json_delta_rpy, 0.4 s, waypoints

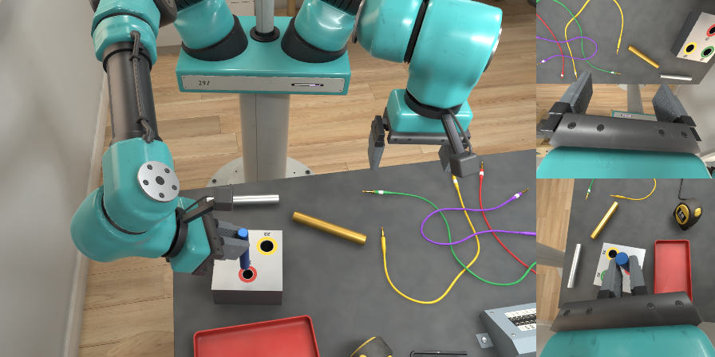R 771 -23 171, -24 73 -64, 94 33 2, 15. L 681 231 276, 0 0 -100, 0 -100 0, 94. Camera 1103 34 732, -63 -1 -77, -2 100 0

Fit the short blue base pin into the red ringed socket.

{"right": {"position": {"x": 0.0, "y": 1.6, "z": -20.8}, "rotation": {"roll": 0.6, "pitch": 1.1, "yaw": -0.9}, "grip": 0.00}, "left": {"position": {"x": 0.0, "y": 0.0, "z": -0.1}}}
